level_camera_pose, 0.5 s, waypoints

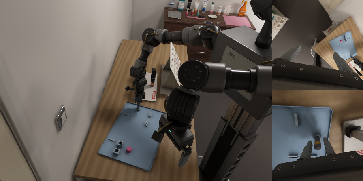R 68 1118 1120, 1 100 0, 8 0 100, 38. L 144 614 418, 0 100 0, -46 0 89, 110. Base. Camera 1952, 3 66 75, 100 -5 0
R517780530501600500508500600038 L536654355500600500454500589110 B500500500

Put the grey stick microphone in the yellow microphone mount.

R517781530500600500508500600009 L536653355500600500454500589110
